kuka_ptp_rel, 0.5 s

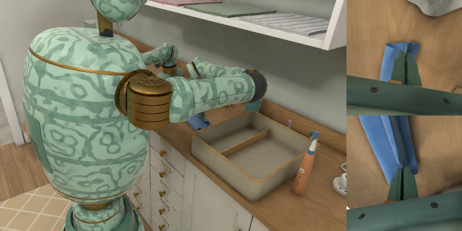R joints 97 10 -99 96 -133 98 -26, 478 7 53, 16 -2 -99, 98 -11 17, 2. L joints 55 41 -43 112 106 -134 3, 494 232 55, 15 -2 -99, 98 -10 15, 2. Torso joints 279. Base. Camera -200 -707 600, 52 70 -49, 81 -58 3

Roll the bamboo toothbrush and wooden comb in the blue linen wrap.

R: PTP_REL {A1 -0.53, A2 -0.87, A3 -3.16, A4 7.70, A5 -7.16, A6 0.68, A7 9.57}
R: GRIP(3.0)
L: PTP_REL {A1 -8.20, A2 3.71, A3 2.74, A4 9.69, A5 -8.48, A6 5.27, A7 -0.83}
L: GRIP(3.0)
